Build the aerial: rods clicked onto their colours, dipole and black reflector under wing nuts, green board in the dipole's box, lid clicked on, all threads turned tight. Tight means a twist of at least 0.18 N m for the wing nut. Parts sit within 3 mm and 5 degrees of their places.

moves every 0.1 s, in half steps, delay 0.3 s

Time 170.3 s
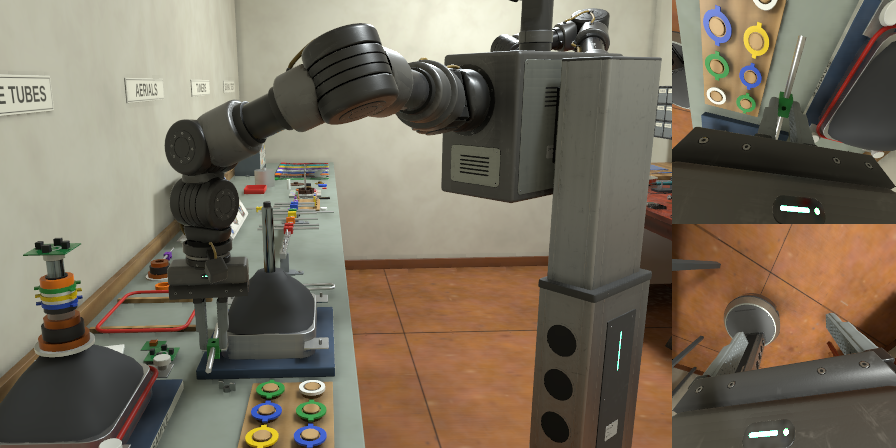C513 R617552685500600500572500570110e676466686 L453594458500600500401500490017e505496441

B529499469
L496498512 B541499464
R497506510 B551499456
L497500506 B558498444
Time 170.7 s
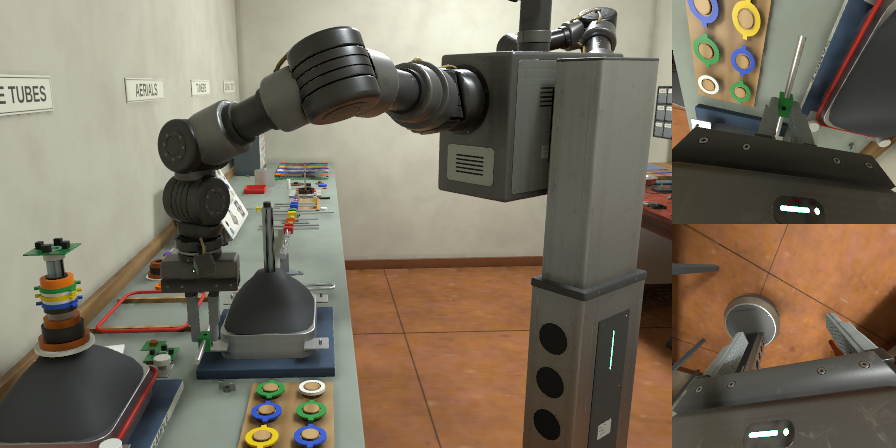C513 R623552687500600501575499566110e680466686 L446594469499600500400499495017e499496447

R502500500 B563498434
R506500501 L500498502 B567497429
B568497428
B566497427
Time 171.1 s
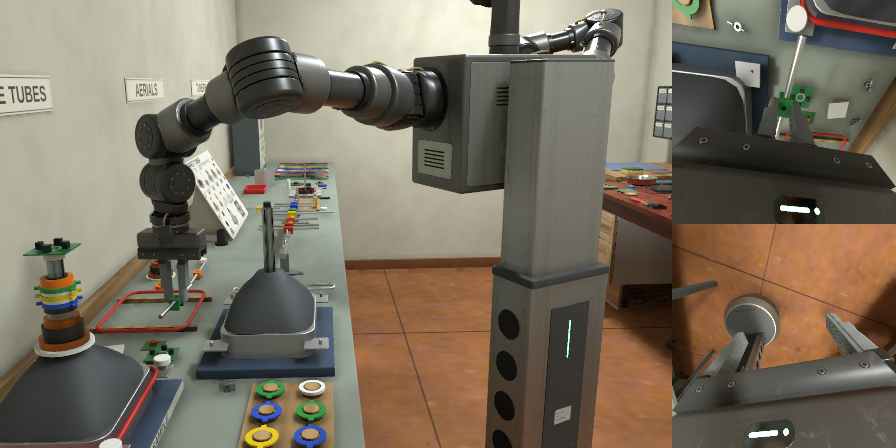C513 R632552702500600500585499553110e688466690 L423594515500600500401500511017e474496481

B562498431
B555498437
B549499443
R501498494 B539499454
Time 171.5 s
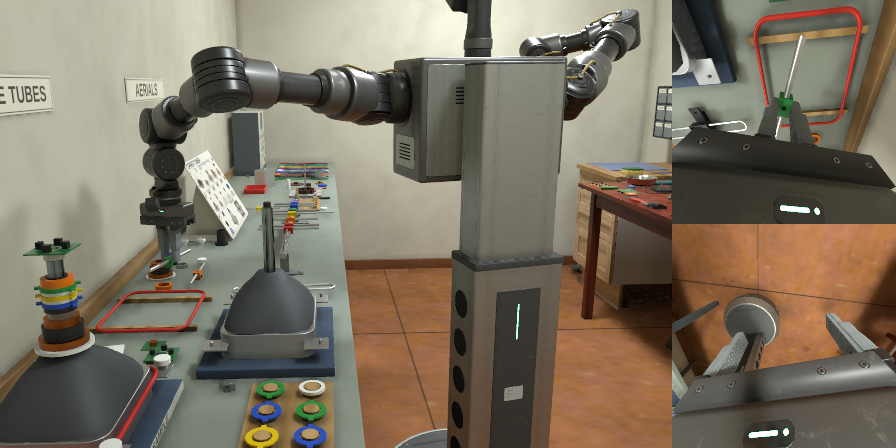C513 R649553718500600500594500534110e702466694 L405594580500600499405500532017e447496536

L503498496 B528500468
R498498498 L501500494 B515501481
B507501492
L499500490 B510501496
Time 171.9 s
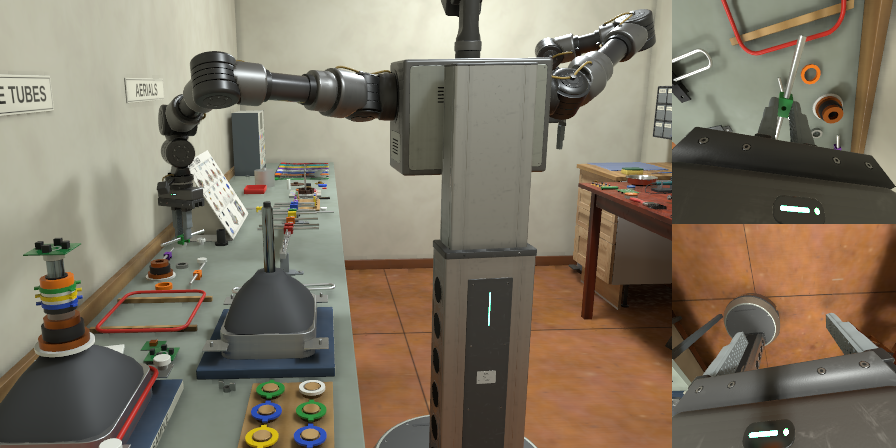C513 R663553726500600500598500520110e712466694 L401594625500600499411500545017e435496579

B522501496
R499502506 B536500494
B546500493
B556500494
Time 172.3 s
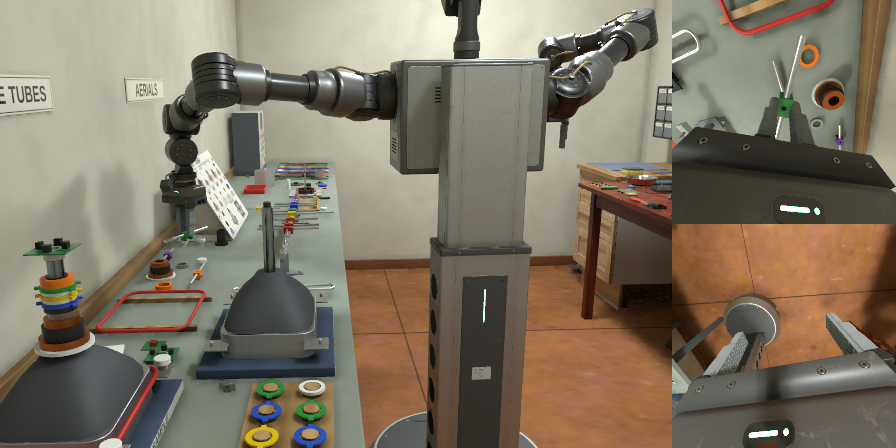C513 R664552727500600500598500518110e713466696 L401594630499600500412500547017e434496588

B563500495
B566500493
B568500492
B567500493
